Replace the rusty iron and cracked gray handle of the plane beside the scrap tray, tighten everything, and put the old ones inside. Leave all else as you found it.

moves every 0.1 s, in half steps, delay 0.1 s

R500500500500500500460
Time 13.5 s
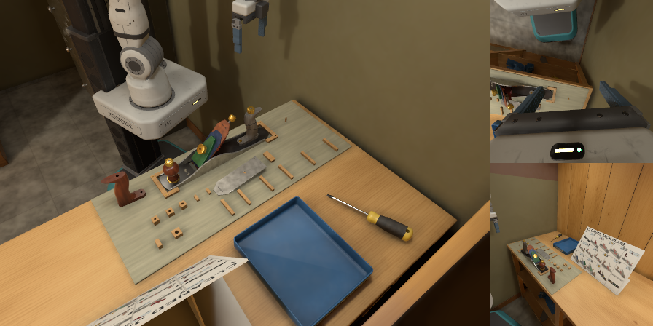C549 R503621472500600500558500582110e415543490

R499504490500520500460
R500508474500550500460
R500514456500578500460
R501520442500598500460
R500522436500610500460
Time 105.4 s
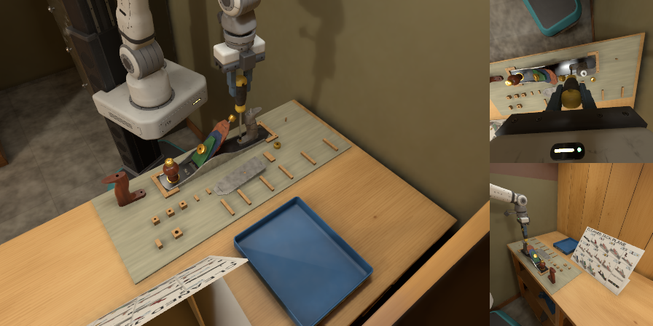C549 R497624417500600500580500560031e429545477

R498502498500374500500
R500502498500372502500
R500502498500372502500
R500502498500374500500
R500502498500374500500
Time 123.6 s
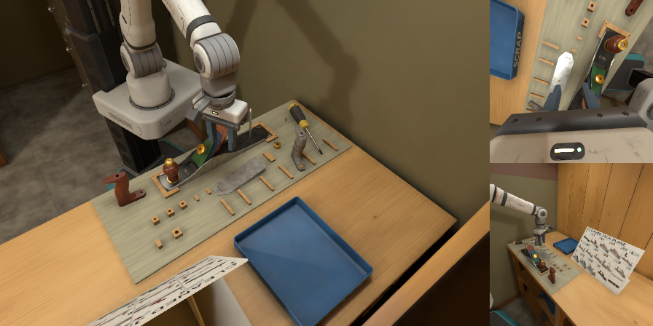C549 R484639385500600500411500546040e436551458

R376504459500534502500
R376506461500532502500
R376508459498532500500
R374508460498532500500
R376508461500532502500
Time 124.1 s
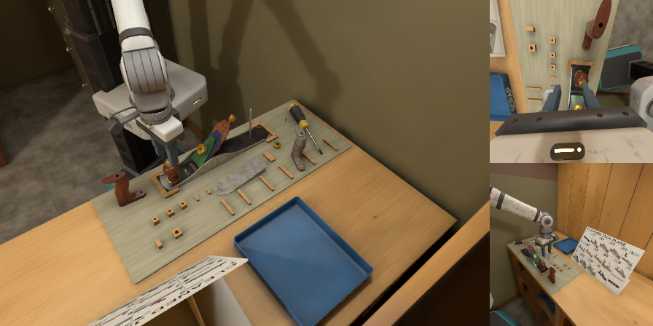C549 R452641375500600501429500570040e426549456

R390510466500530502500
R413510472500526502500
R442506483500516502500
R473502492
hold
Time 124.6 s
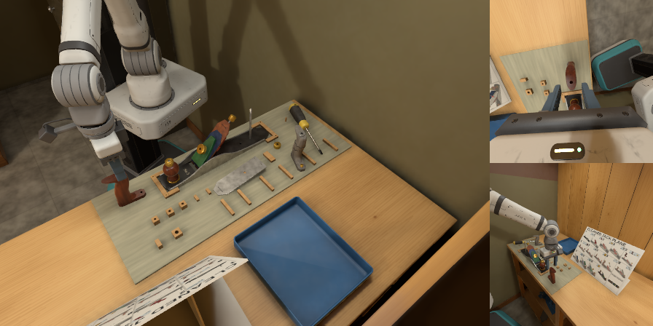C549 R427643367500600501447500585040e419551452

hold
R502514498
R502530498
R502540498
R500540498
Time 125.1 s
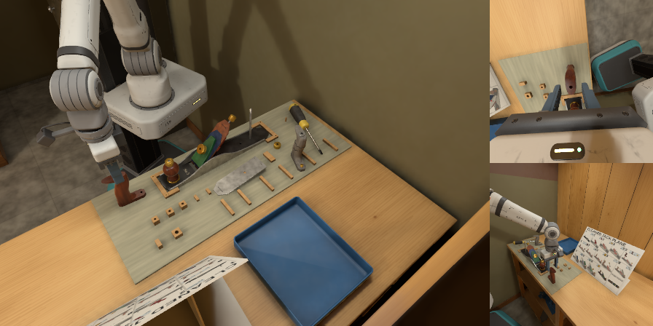C549 R427646367500600501447499585040e419551451

R500534500
R500526500
R500514500
R500504500
hold
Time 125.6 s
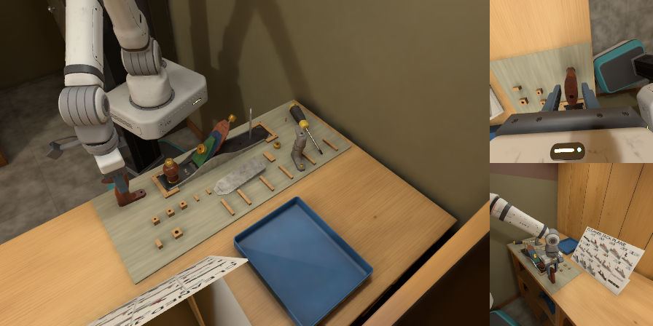C549 R427654366500600501447499585040e419553448

hold
hold
R500500500500500500493
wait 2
R500498500500500500493
hold
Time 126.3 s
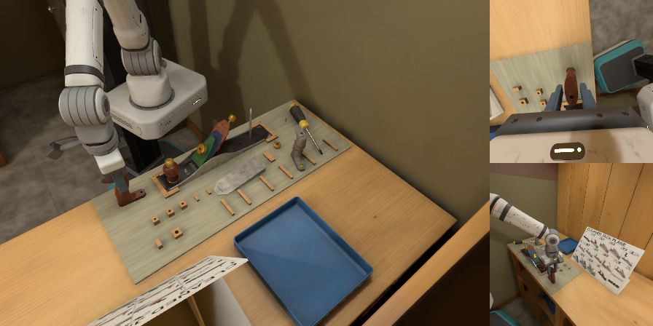C549 R427654366500600501447499585033e419553448

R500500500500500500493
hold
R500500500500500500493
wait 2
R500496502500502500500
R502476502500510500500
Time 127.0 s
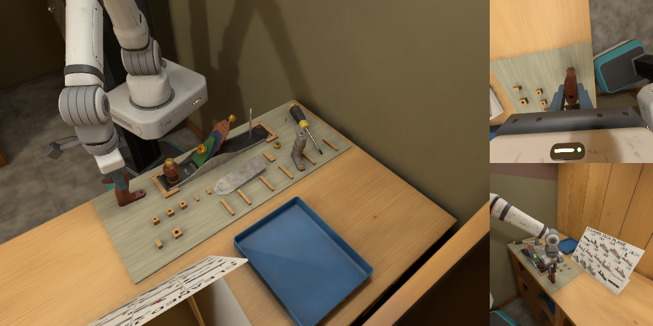C549 R427653366500600501447499585023e419553448

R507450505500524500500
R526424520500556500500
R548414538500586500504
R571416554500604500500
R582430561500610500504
